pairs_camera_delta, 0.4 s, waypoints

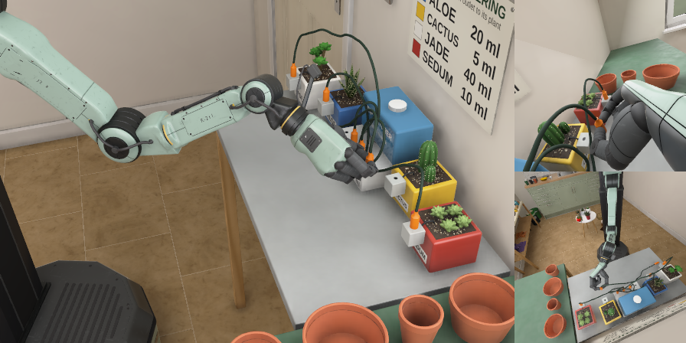R 229 -13 1270, 81 36 47, 19 59 -78, 2, tips 22 41 129, 24 70 131, 8 54 76, -14 51 68. Camera 907, -5 -79 -61

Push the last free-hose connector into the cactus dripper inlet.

position x=+5 y=+3 z=+4 rotation rx=+0.0 ry=+0.2 rz=+0.0 grip=-2 thumb thumb_x=+2 thumb_y=+10 thumb_z=-5 index index_x=+2 index_y=-10 index_z=-6 middle middle_x=+0 middle_y=+0 middle_z=+0 ring ring_x=+0 ring_y=+1 ring_z=-1
